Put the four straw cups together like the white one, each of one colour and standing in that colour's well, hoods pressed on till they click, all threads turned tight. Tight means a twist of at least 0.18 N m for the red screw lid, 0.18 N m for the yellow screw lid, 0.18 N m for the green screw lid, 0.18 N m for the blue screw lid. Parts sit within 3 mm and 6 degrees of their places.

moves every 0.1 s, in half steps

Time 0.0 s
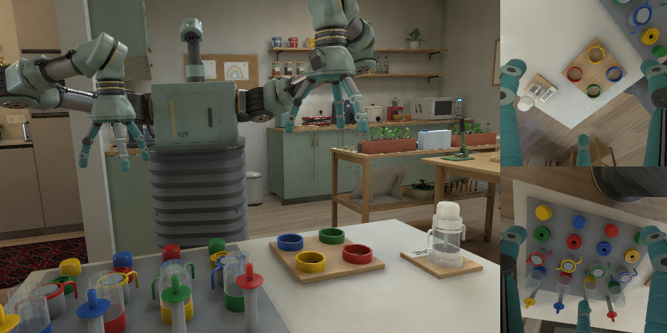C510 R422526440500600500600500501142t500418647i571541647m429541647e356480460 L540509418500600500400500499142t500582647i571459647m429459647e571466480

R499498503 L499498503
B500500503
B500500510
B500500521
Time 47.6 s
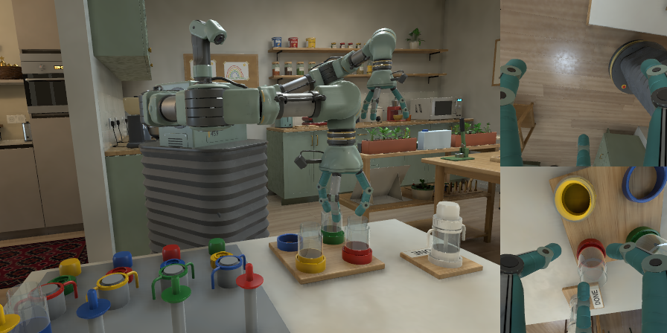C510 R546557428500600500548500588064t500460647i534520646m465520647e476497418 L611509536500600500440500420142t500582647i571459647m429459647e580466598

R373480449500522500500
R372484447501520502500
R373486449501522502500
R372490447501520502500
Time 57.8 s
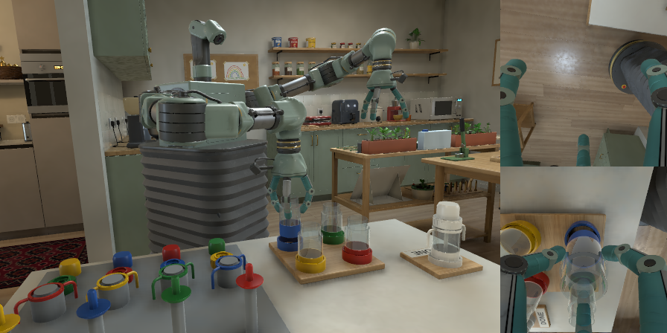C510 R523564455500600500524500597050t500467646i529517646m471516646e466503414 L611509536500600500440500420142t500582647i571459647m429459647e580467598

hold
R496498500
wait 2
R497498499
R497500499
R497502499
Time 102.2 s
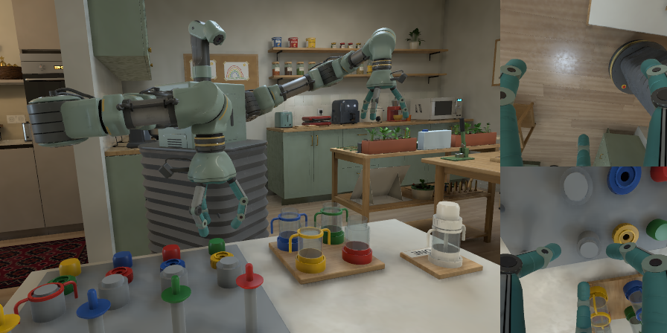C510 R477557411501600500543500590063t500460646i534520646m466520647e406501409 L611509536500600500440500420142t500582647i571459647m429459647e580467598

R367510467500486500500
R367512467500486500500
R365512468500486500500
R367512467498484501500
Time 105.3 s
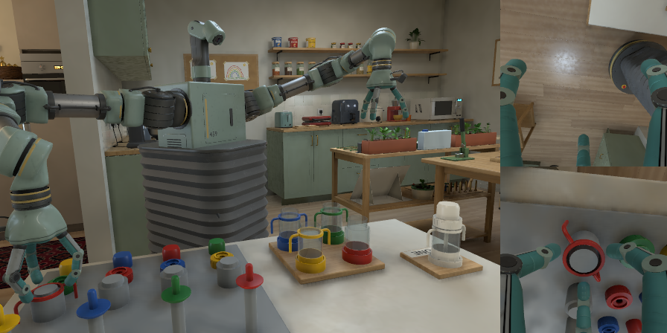C510 R402576392500600500516500599063t500460646i534520646m466520647e358491441 L610509536500600500440500420142t500582647i571459647m429459647e580467598

R499512503
hold
R499498503
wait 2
Rt500507500i493496500m507496500
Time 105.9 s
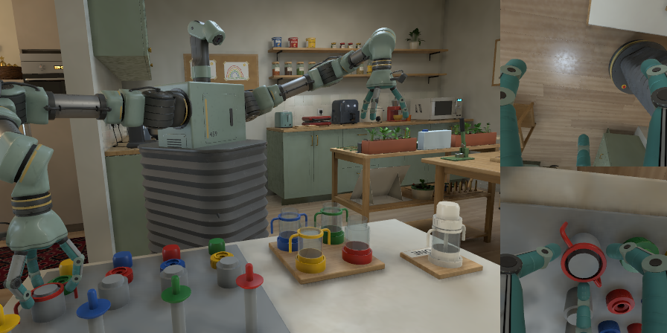C510 R402578392500600500516500599063t500460646i534520646m466520647e359491440 L610509536500600500440500420142t500582647i571459647m429459647e580467598

Rt500501500i498499500m502499500
Rt500505499i493496498m507496498
Rt500501500i498498499m503498499
Rt500506499i493496498m508495498
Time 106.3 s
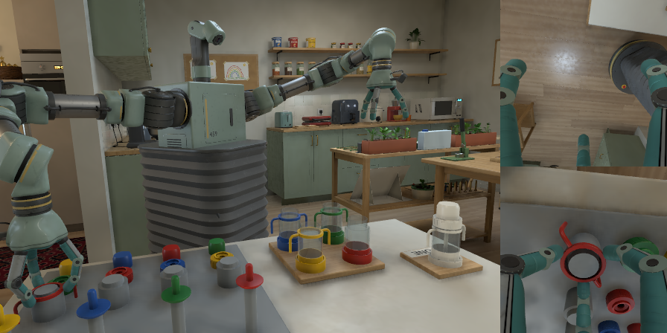C510 R402578392500600500516500599055t500463646i531517646m470517646e359491440 L610509536500600500440500420142t500582647i571459647m429459647e580467598

Rt500510498i488493497m513493497
Rt500511497i486492496m514492496
Rm513493496
Rt500511497i487493496m512493496
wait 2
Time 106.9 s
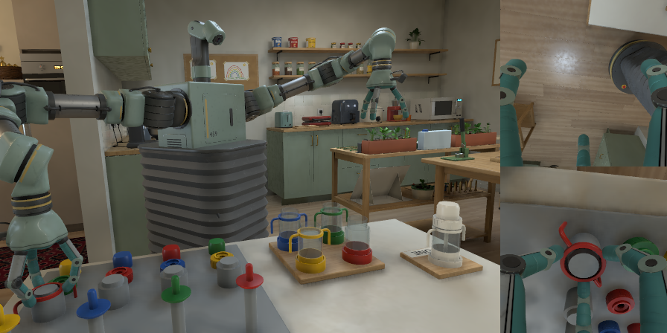C510 R402578392500600500516500599053t500464646i530517646m471517646e359491440 L610509536500600500440500420142t500582647i571459647m429459647e580467598

R499476503
R504454502e493496509
R516430507500502500500e493496509
R535420512500504500500
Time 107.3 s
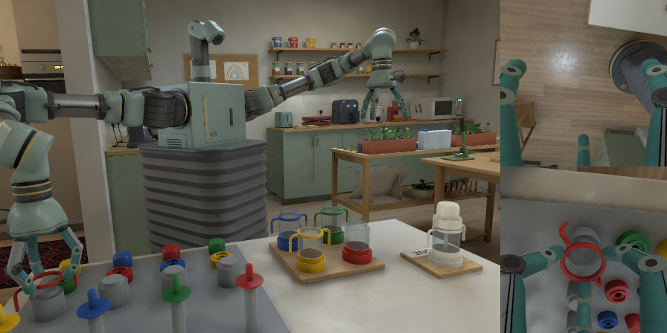C510 R403570392500600500517500599053t500464646i530517646m471517646e358491442 L610509536500600500440500420142t500582647i571459647m429459647e580467598

R560416520499506498500
R585420527498508497500
R604430532496510498500
R615438535496512498500
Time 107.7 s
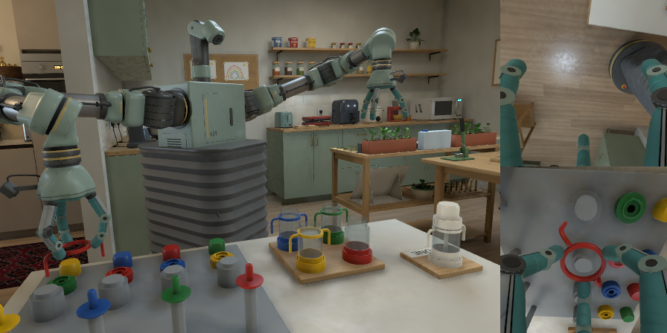C510 R419557396501600498522501598053t500464646i530517646m471517646e360490439 L610509536500600500440500420142t500582647i571459647m429459647e580467598

R621448536496512498500
R623454537498512497500
R626462537498512497500
R627466539498512497500
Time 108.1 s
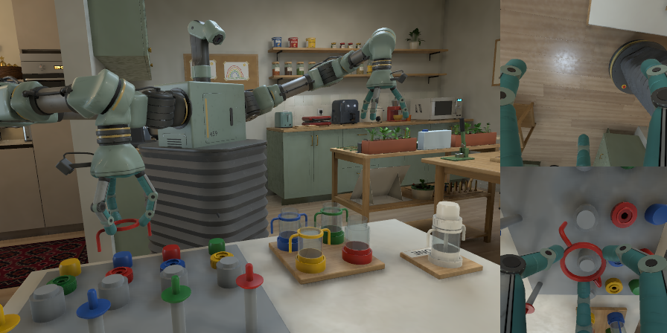C510 R441549402503600496529503596053t500464646i530517646m471517646e370492428 L610509536500600500440500420142t500582647i571459647m429459647e580467598

R628470541498512497500
R630474540496512498500
R629476538496512498500
R629480538496512498500
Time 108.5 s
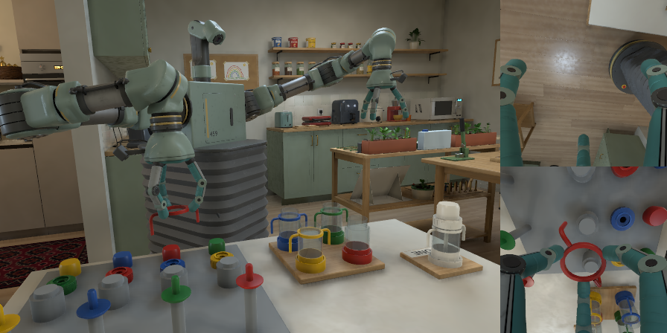C510 R464545409503600494537504593053t500465646i530517646m471517646e389497415 L611509536500600500440500420142t500582647i571459647m429459647e580467598

R630482540498512497500e641514448
R630486540496512498500
R630488540496512498500
R630490540495512496500
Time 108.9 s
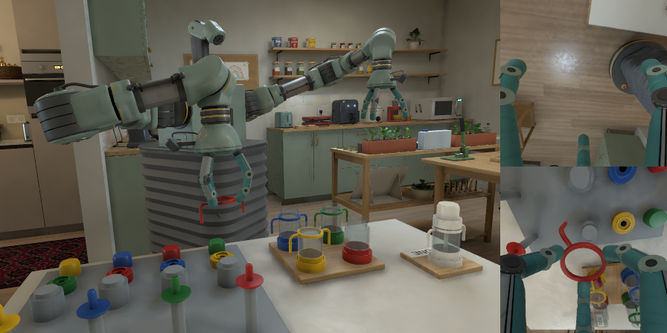C510 R487543415504600492544506590053t500465646i530517646m471517646e414500407 L611509536500600500440500420142t500582647i571459647m429459647e580467598

R630492540495512496500
R630496540496512498500
R630498540496512498500m512492496
R630500540496512498500
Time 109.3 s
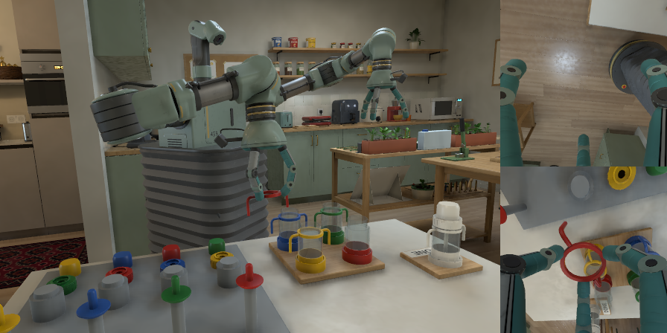C510 R511543422505599489550507586053t500464646i530517646m471517646e440500406 L611509536500600500440500420142t500582647i571459647m429459647e580467598

R629504538496512498500e633492526
R629508538496512498500e632490536
R628514536495512496500e627492544
R627518539495510496500e623498551
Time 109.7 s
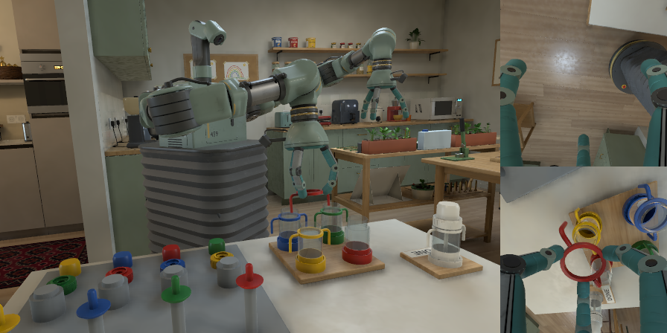C510 R534545428505599486557509582053t500464646i530517646m471516646e463499412 L611509536500600500440500420142t500582647i571459647m429459647e580467598

R623528537495510496500e617498557
R618534535496510498500e612508564
R601542529496510498500i488492496e594514561
R579546524496508498500e576522555
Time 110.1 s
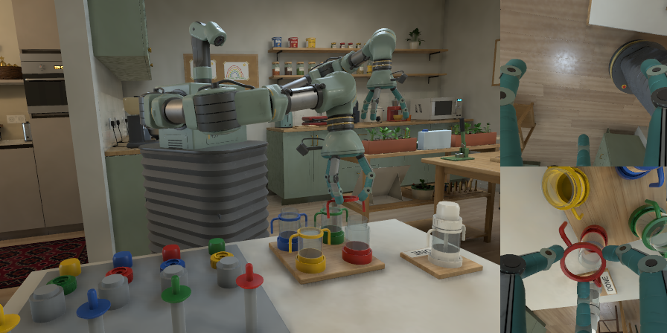C510 R555552434504599484562510578053t500464646i530517646m471516646e483499423 L611509537500600500440500420142t500582647i571459647m429459647e580467598

R548546514e550520538
R523542507499502498500
R506526503
hold
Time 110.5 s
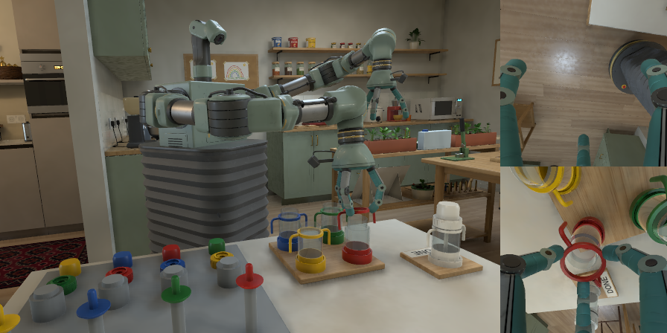C510 R560559436504599483563510577053t500464646i530517646m471516646e489502427 L611509536500600500440500420142t500582647i571459647m429459647e580466598

hold
hold
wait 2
R495498499
R494498497
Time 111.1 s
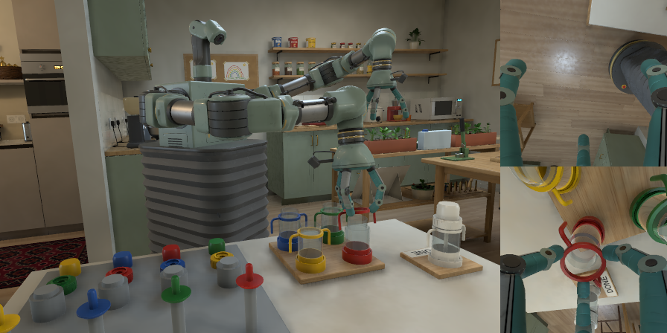C510 R560558436505598483563510577053t500464646i530517646m471516646e489503427 L611509537500600500440500420142t500582647i571459647m429459647e580466598

hold
hold
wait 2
R497500499
R497504499500502500500
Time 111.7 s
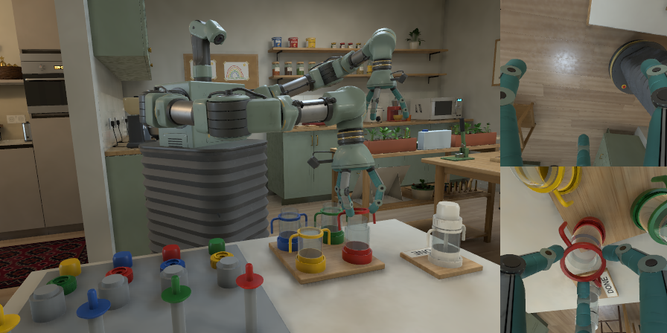C510 R559559435505598483563510577053t500464646i530517646m471516646e488503427 L611509537500600500440500420142t500582647i571459647m429459647e580466598

R497508499
R497508499
R497508499502502499500
R497508499
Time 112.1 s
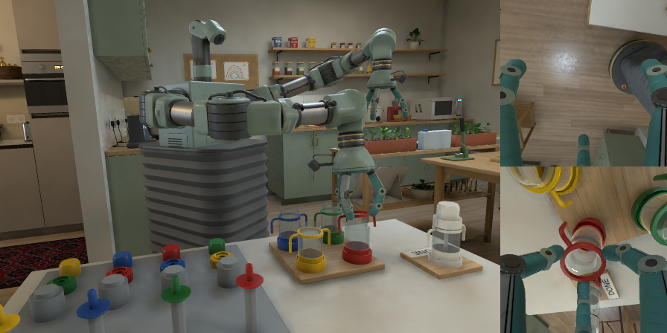C510 R560561435504599484564510576053t500464646i530517646m471516646e488504427 L611509536500600500440500420142t500582647i571459647m429459647e580466598

R496506498
R498502497
R499498494
R499498494
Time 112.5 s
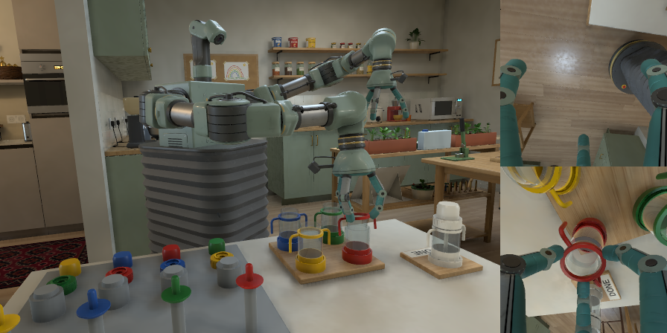C510 R560562434504599484564509576053t500464646i530517646m471516646e488505427 L611509536500600500440500420142t500582647i571459647m429459647e580466598

R499500494507500500500
R499502494516500504500
R498504497522500506500
R499506498523500507500
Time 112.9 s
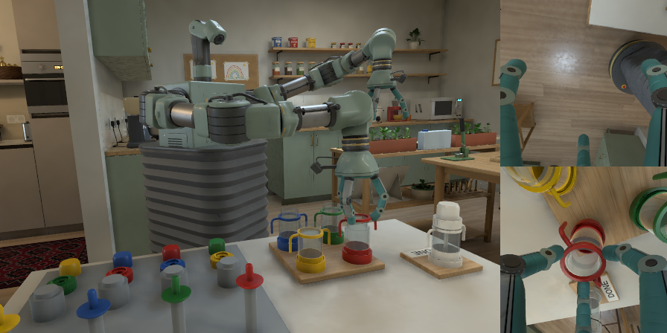C510 R560562434502600493564504577053t500464646i530517646m471516646e488505427 L611509536500600500440500420142t500582647i571459647m429459647e580466598

R497508499516500504500
R497510499
R496510500
R496510500502500499500
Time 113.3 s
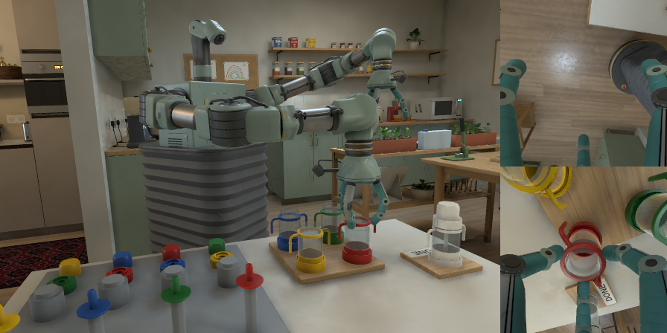C510 R560565434500600499564501577053t500464646i530517646m471516646e489507428 L611509536500600500440500420142t500582647i571459647m429459647e580466598

R496510500
R496510500503500501500
R497510502
R497510502
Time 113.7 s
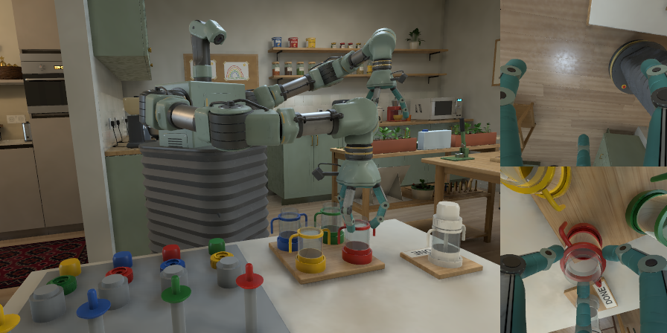C510 R560567434500600500564500577053t500464646i530517646m471516646e489508428 L611509536500600500440500420142t500582647i571459647m429459647e580466598

hold
hold
R496498500
R497498499
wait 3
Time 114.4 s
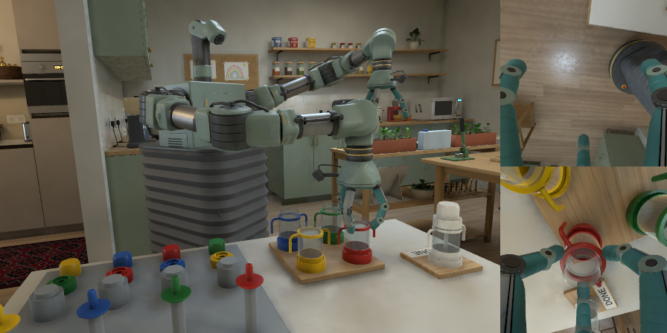C510 R560567434500600500564500577053t500465646i530517646m471516646e489509428 L611509537500600500440500420142t500582647i571459647m429459647e580466598

Rt500511497i489492497m512493496
Rt500508498i492494498m508495498
Rt500502499i497498499m502498499
Rt500499500i500501500m499500500
Rt500498500i502501500m498501500
Rt500497500i502502500m498501500
Ri502501500m498501500
Rt500499500m497502500
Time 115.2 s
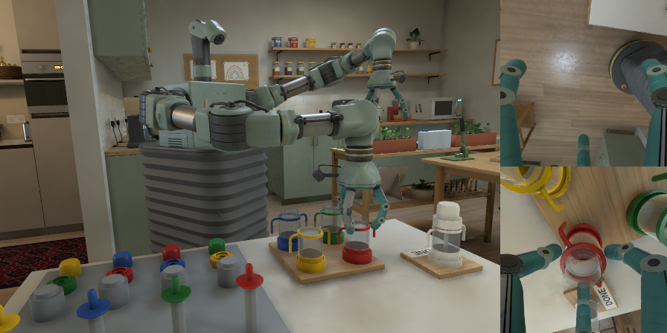C510 R560567434500600500564500577060t500461646i533519646m468518646e489509428 L611509536500600500440500420142t500582647i571459647m429459647e580466598

Ri501501500
R496496500i501501500
Rm499501500
R497492499
R497478499i501500500
R497460499t500499500
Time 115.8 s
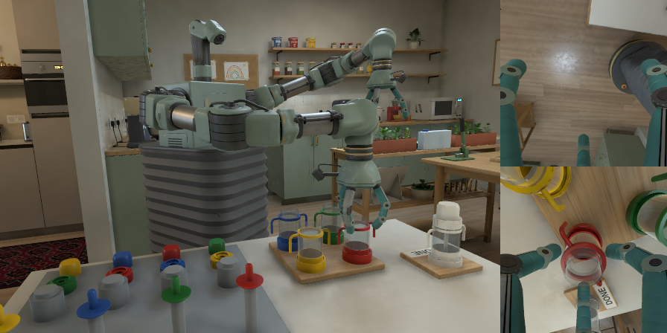C510 R560567434500600500564500577063t500461646i534520646m466520646e489508428 L611509536500600500440500420142t500582647i571459647m429459647e580466598

R491446496500502500500
R480440486500504500500
R462444467500510500500
R443450446500516500500
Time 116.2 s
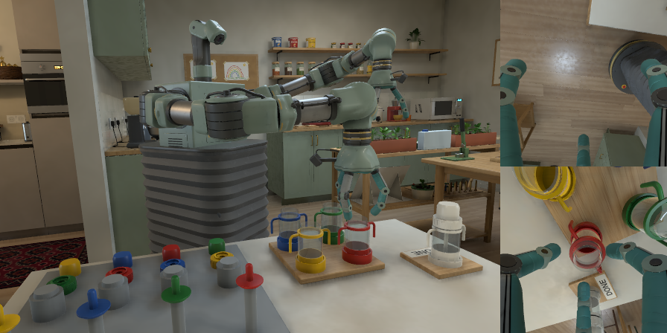C510 R557557432500600500566500575063t500460646i534520646m466520646e487502426 L611509537500600500440500420142t500582647i571459647m429459647e580466598

R424460429500522500500
R413468419500524500500
R406476414500526500500
R405480412500526500500
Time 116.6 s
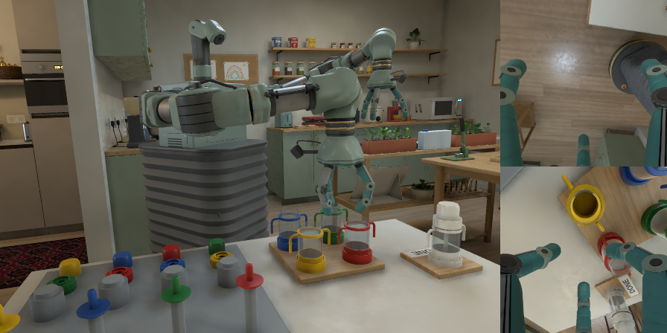C510 R544551418500600500576500565063t500460646i534520646m466520646e473499416 L611509536500600500440500420142t500582647i571459647m429459647e580466598

R405484412501526502500
R407488413501524502500
R407492413500524500500
R407494413500526500500
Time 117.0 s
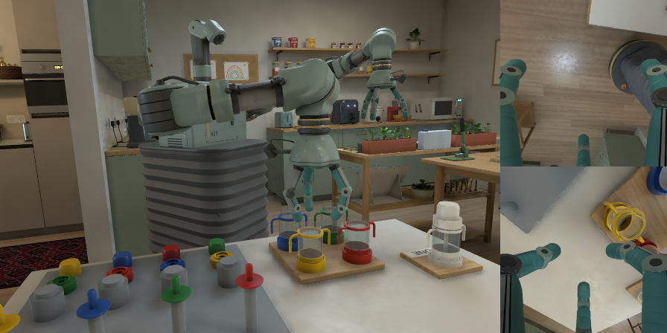C510 R527549403500600500585500553063t500460646i534520646m466520646e457498410 L611509536500600500440500420142t500582647i571459647m429459647e580466598

R407498413500526500500
R407500413500526500500
R408504415500524500500
R413508419500524500500
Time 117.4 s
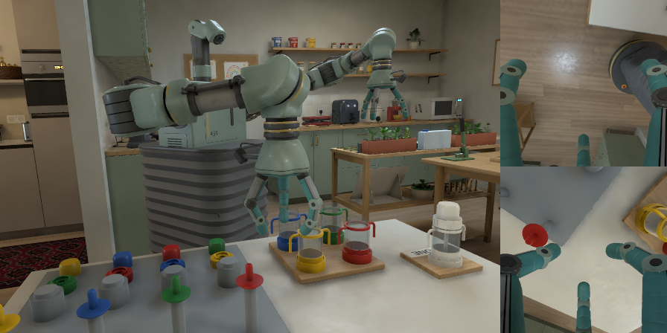C510 R511549387500600500592500539063t500460646i534520646m466520646e443498407 L611509536500600500440500420142t500582647i571459647m429459647e580467598

R425512431500520500500
R436514442500518500500
R452512458
R467510471498506501500
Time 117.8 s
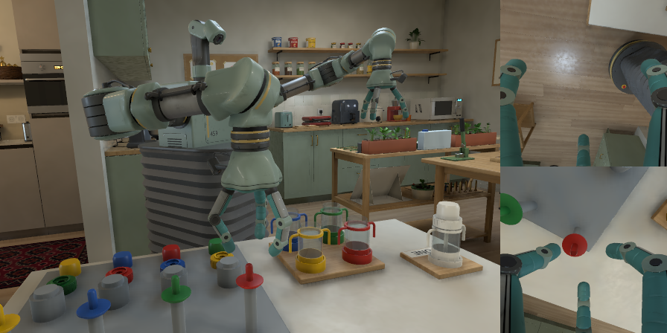C510 R499552375500600501596499528063t500460646i534520646m466520646e435499406 L611509536500600500440500420142t500582647i571459647m429459647e580467598

R483506487
hold
hold
hold
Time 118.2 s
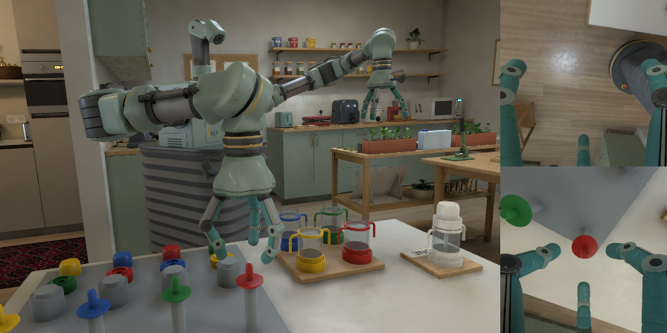C510 R497553373500600500596500527063t500460646i534520646m466520646e434499406 L611509536500600500440500420142t500582647i571459647m429459647e580467598

hold
hold
R500496504
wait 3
R501514502t500504500i496498500m504498500
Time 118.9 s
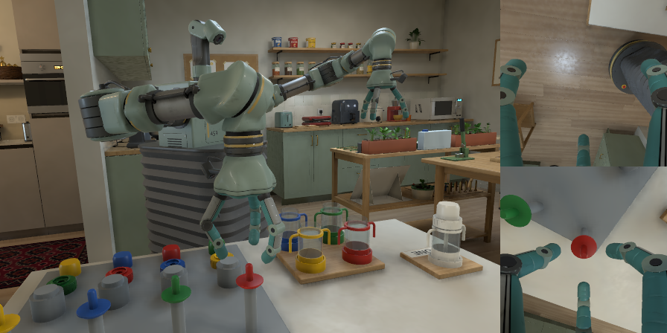C510 R497553374500600500596500527063t500460646i534520646m466520646e434499406 L611509536500600500440500420142t500582647i571459647m429459647e580466598

R501530502t500511500i490495500m510494500
R501542502t500511500i490495500m510494500
R499540503t500511500i490494500m510494500
R499532503t500511500i490494500m510494500
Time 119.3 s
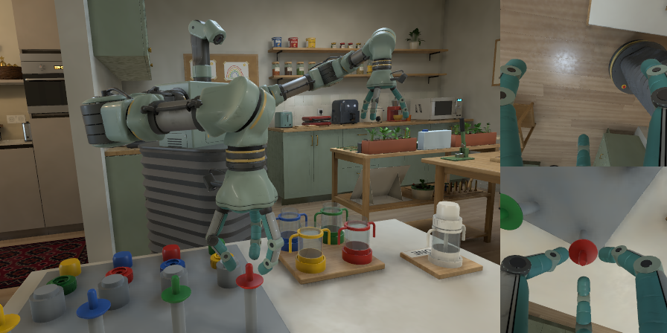C510 R498559374500600500596500527040t500472646i524514646m476514646e435502406 L611509536500600500440500420142t500582647i571459647m429459647e580467598

R498524504i494496500m506496500
R498512501t500503499i496497498m505497498
Rt500501500i498499500m502499500
Rt500501500i498499500m502499500
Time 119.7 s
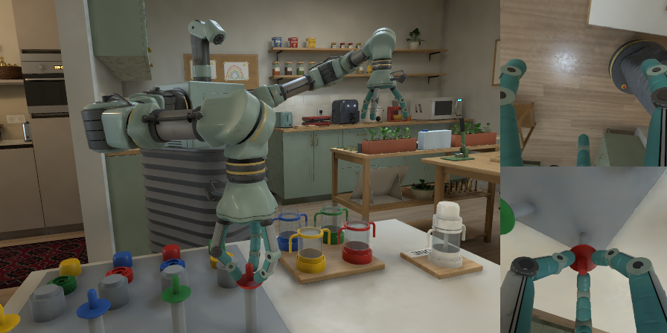C510 R498563374500600500596500527025t500479646i518510645m483510646e435504406 L611509536500600500440500420142t500582647i571459647m429459647e580466598

Rt500505499i493496498m507496498
Rt500501501i499499501m501499501
Rt500501500i499499500m502499500
Rt500501501i500500501m500500501
Rt500504501i497499501m504498501
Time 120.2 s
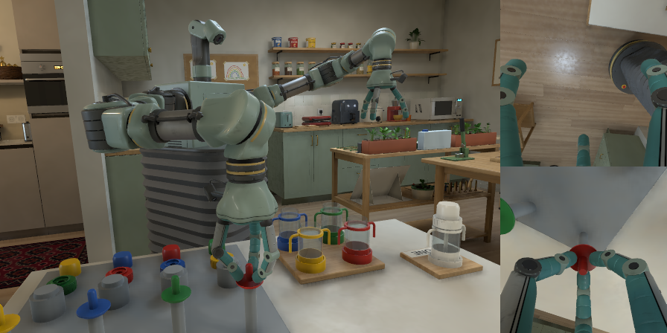C510 R498563374500600500596500527018t500482646i515508646m486508646e435504406 L611509536500600500440500420142t500582647i571459647m429459647e580466598

hold
Rt500505500i496498500m504498500
Rt500506500i495497500m505497500
Rt500506500i495497500m505497500
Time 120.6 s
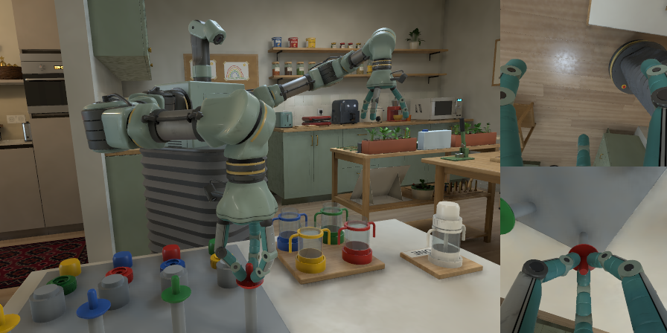C510 R498563374500600500596500527010t500487647i511507647m490506647e435504406 L611509536500600500440500420142t500582647i571459647m429459647e580466598

Rt500503498i496498498m504497497
Rt500507495i490494493m511494493
Rt500512492i485491489m516491488
R499498503t500513493i484491489m517491489
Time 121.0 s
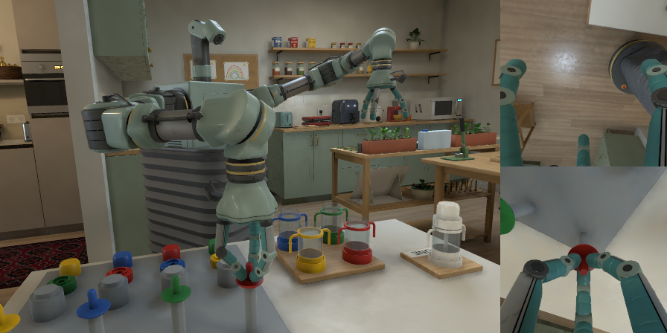C510 R498563374500600500596500527007t500488646i510506646m491505647e435504406 L611509536500600500440500420142t500582647i571459647m429459647e580467598

hold
Rm515491490
hold
hold
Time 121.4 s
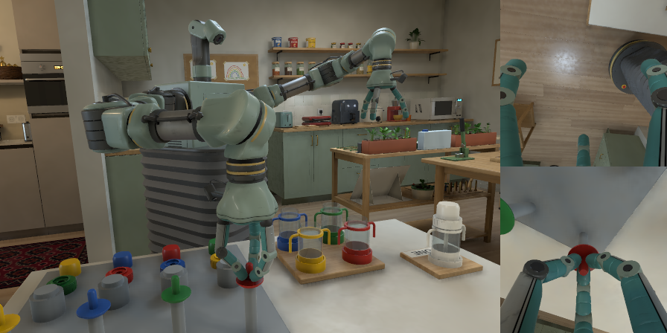C510 R498563374500600500596500527006t500488646i510506646m491505646e435504406 L611509536500600500440500420142t500582647i571459647m429459647e580466598

R498476501
R498454501
R498420501
R498404504
